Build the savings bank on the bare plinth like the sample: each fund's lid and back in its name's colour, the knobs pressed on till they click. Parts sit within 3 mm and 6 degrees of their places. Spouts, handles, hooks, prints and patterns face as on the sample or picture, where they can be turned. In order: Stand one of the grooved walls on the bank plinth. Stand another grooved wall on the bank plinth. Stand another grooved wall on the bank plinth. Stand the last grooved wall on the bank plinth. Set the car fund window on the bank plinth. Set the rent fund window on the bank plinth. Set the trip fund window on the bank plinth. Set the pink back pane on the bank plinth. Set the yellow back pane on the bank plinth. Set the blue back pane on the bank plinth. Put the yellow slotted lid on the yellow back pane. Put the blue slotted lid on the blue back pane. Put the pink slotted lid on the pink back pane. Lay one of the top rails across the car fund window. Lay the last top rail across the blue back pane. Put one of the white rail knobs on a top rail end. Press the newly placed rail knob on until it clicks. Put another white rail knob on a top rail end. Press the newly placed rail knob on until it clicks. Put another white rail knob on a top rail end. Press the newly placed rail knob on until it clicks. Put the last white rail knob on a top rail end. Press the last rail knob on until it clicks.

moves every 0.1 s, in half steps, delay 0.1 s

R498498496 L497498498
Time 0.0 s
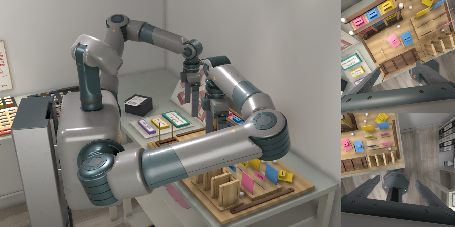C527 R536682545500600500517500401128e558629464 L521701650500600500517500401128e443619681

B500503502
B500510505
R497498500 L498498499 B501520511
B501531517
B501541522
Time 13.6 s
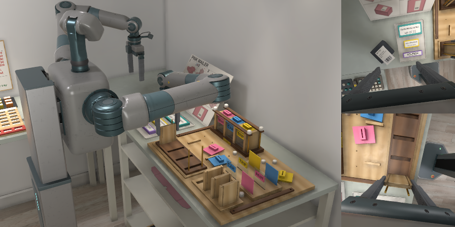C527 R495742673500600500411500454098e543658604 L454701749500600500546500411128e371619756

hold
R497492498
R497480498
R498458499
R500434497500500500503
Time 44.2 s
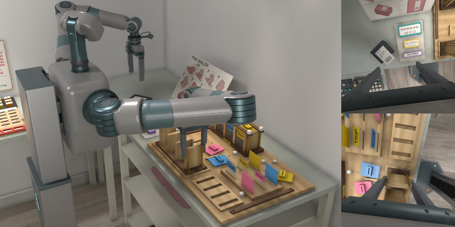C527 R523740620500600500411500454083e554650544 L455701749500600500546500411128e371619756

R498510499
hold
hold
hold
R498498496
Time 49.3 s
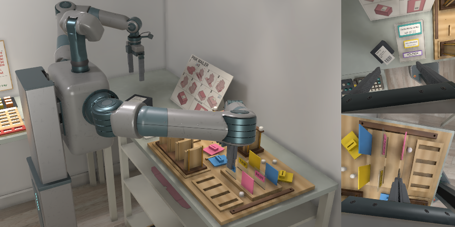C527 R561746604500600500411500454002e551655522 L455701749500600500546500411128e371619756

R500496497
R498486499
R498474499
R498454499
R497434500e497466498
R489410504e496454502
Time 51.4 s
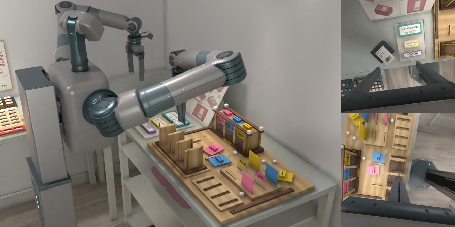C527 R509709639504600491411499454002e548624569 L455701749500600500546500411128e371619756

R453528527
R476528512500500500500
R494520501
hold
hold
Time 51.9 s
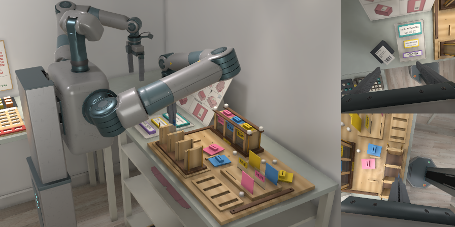C527 R501714644504599490411499454002e545625583 L455701749500600500546500411128e371619756

hold
R497508498
R498516499
R498522499501500498500
R498522499
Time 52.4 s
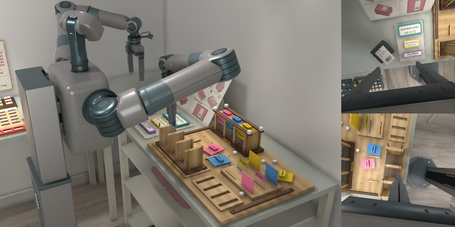C527 R501716644504599490411499454002e545626583 L454701749500600500546500411128e371619756

R498518499
R498514499
R500512497
R498512496502500501500
R499512494503500502500
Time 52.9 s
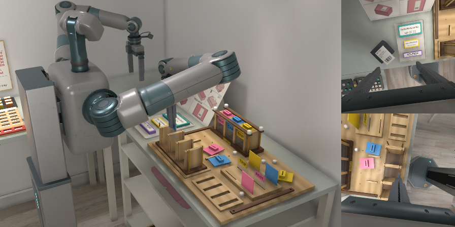C527 R501720644505599491411500454002e546629585 L455701749500600500546500411128e371619756

R500514493508500503500
R503518492511500506500
R503522490514500508500
R503526492512500507500
R500530493509500504500
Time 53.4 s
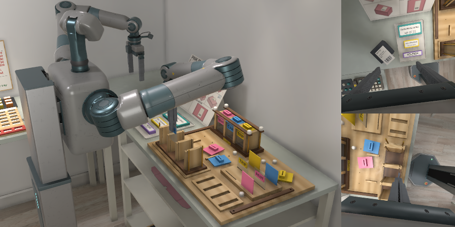C527 R501724643501600497411500454002e548633580 L455701749500600500546500411128e371619756

R499546494506500502500
R500560497
R498572496e507548510
R500568497
R498554496
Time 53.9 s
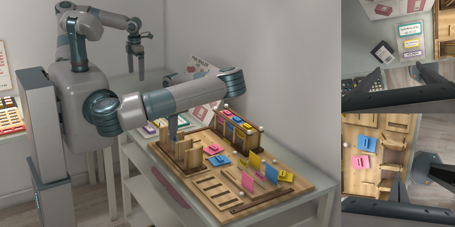C527 R501736643500600500411500454002e551641578 L455701749500600500546500411128e371619756

R500536497
hold
hold
hold
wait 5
R500500497500500500514
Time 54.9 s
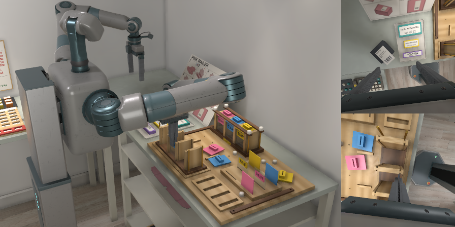C527 R502742643500600500411500454002e551646579 L455701749500600500546500411128e371619756

hold
hold
R500498497
R500490497500500500504
R500478497
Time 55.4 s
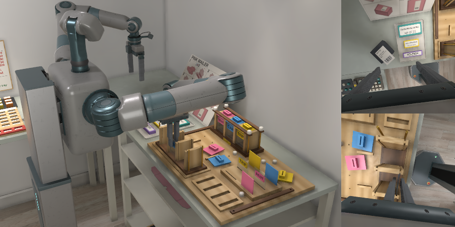C527 R502742643500600500411500454020e551646579 L455701749500600500546500411128e371619756

R500458497
R500434497
R509422492
R523426479e499450457
R549440464e507464430
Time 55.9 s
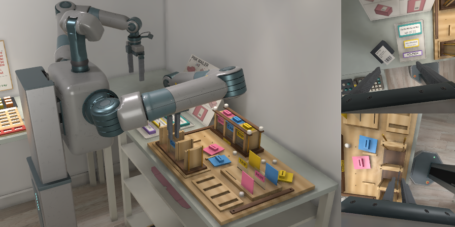C527 R502731642500600500411500454020e551640577 L455701749500600500546500411128e371619756

R579458444e511478401
R602474429e513494378
R615488418e510506368
R618496418e505514372
R618502418e499518380
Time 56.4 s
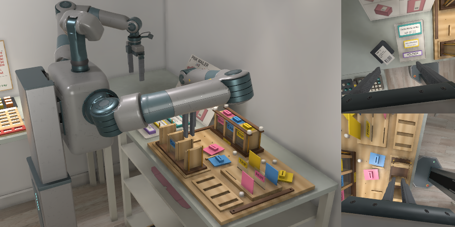C527 R521724630499600501411500454020e552636556 L455701749500600500546500411128e371619756

R619508419
R619512419
R619516419
R619518416
R619518416e485520427
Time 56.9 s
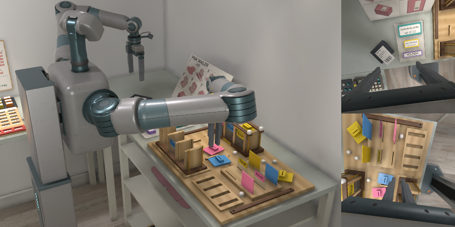C527 R546726613499600500411499454020e551641531 L455701749500600500546500411128e371619756

R618520418
R618522421
R618524421
R614524423
R605524428500500497500
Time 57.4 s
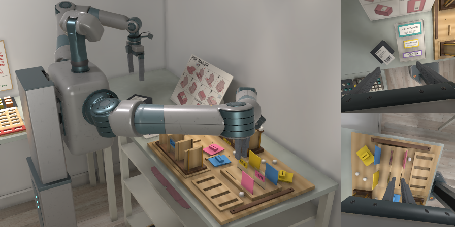C527 R572731596499600500411499454020e548646517 L455701749500600500546500411128e371619756

R586520441e496514485
R561516458
R537508473
hold
R506500495
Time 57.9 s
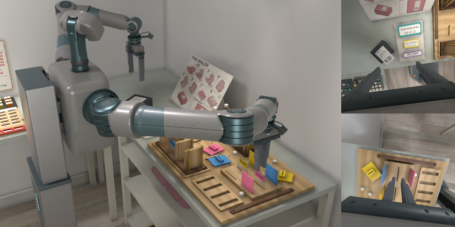C527 R587735586500600500411500454020e547649513 L455701749500600500546500411128e371619756

hold
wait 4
R496498499
hold
hold
hold
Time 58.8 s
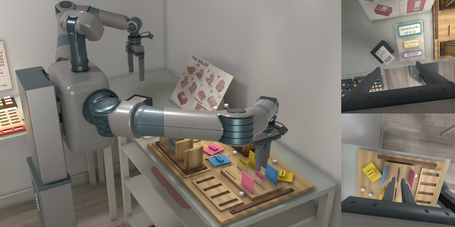C527 R587735586500600500411500454020e547649513 L455701749500600500546500411128e371619756

R497508500
R497522500
R497542500
R498554499
R498550499
R498538499
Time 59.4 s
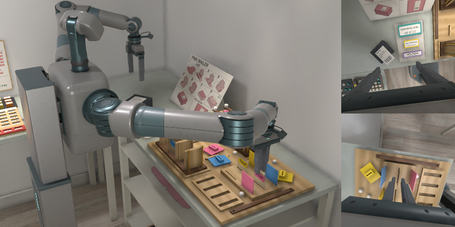C527 R587741586500600500411500454020e547652513 L455701749500600500546500411128e371619756

R498522499
hold
hold
R498498499500500500480
hold
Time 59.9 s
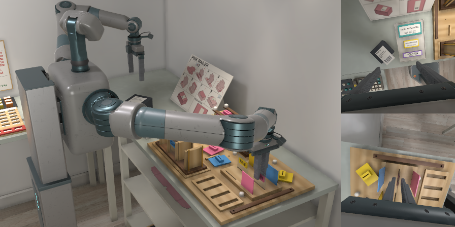C527 R587746586500600500411500454020e548655514 L455701749500600500546500411128e371619756

hold
hold
R498496499
R498486499
R498474499
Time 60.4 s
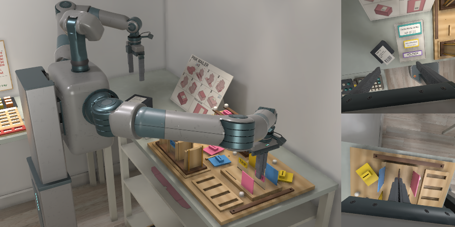C527 R587746586500600500411500454002e548655514 L455701749500600500546500411128e371619756

R498454499
R496438499e497472498
R487424508e498462503
R471420519
R446422540498500499500
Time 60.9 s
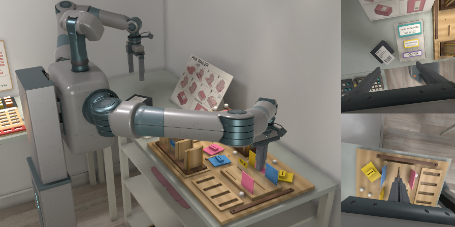C527 R586735587500600500411500454002e547650513 L455701749500600500546500411128e371619756

R426428557
R409438569496500499500
R403448575e512464554
R399456577497500500500e512460561
R397460578497500500500
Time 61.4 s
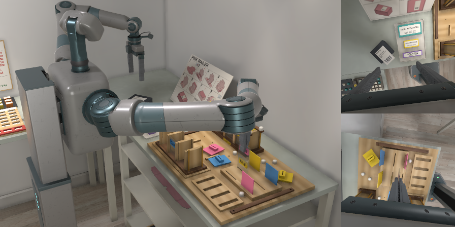C527 R570722600501600498411500454002e548642518 L455701749500600500546500411128e371619756

R396464580
R395468579497500500500
R393472580498500499500
R395474579498500499500e506466599
R393478580498500499500e503464604
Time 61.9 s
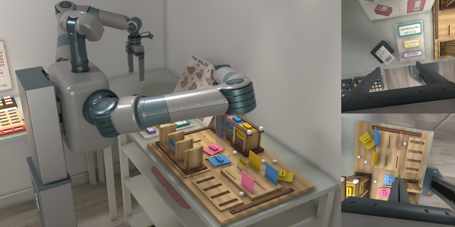C527 R548715617502600496411500454002e550634534 L455701749500600500546500411128e371619756

R393478580497500500500e498464610
R393482580
R393482580497498500500
R395486579498498499500
R393486580498500499500
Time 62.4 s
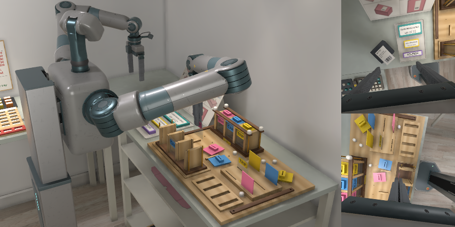C527 R526711635503600493411500454002e550627557 L455701749500600500546500411128e371619756

R395490579498500499500e469476626
R393492580498500499500
R395498579498500499500
R397504576498500499500
R411510566
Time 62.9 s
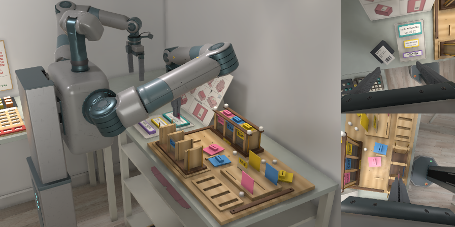C527 R501710654505599491411500454002e541622590 L454701749500600500546500411128e371619756

R429516552
R456522530500500500500
R478524513
hold
R498508499
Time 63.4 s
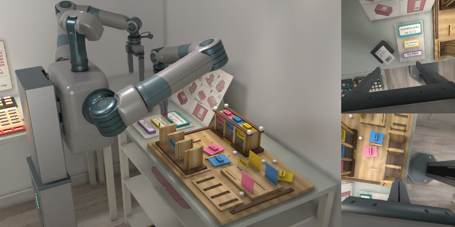C527 R492714662505599490411500454002e536623601 L455701749500600500546500411128e371618756

R500500497
hold
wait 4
R501498496
hold
R501498496
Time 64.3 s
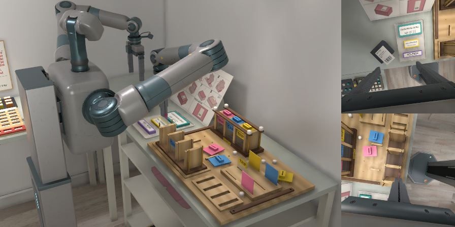C527 R492714662505599490411500454002e537624602 L455701749500600500546500411128e371619756

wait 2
R500508497
R498518496e500510507
R497522498e498510509
R497522498
R498518499
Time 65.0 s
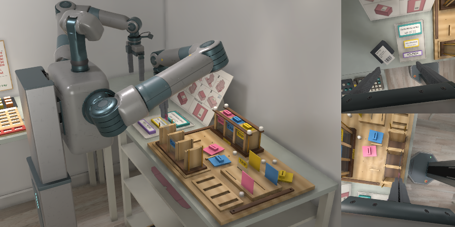C527 R492717661505599490411500453002e537625602 L455701749500600500546500411128e371619756

R498514499
R498512499
R500512497502502501500
R501512496503500502500
R502512494508500503500
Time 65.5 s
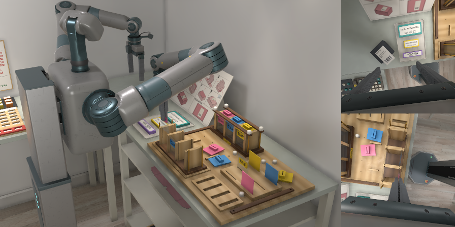C527 R492720662505599490411500454002e537627603 L455701749500600500546500411128e371619756

R502516491511500506500
R503522490514500508500
R502528491512500507500
R502532491509500504500
R499546494506500502500
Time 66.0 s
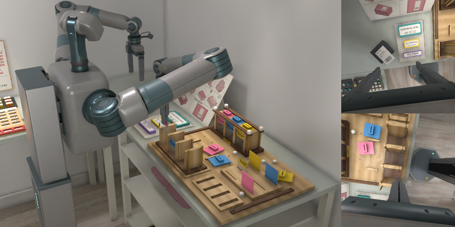C527 R493725661501600498411500454002e541631598 L455701749500600500546500411128e371619756

R500560497
R500570497
R500568497
R498554496e500532513
R498536496
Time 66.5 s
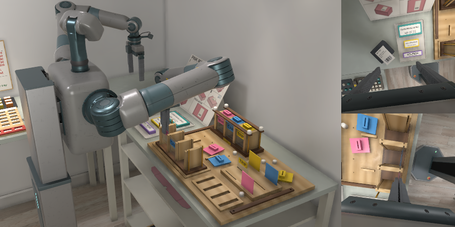C527 R493737660500600500411500454002e543640598 L455701749500600500546500411128e371619756

R500518497500500500500
hold
hold
hold
R500500497500500500514
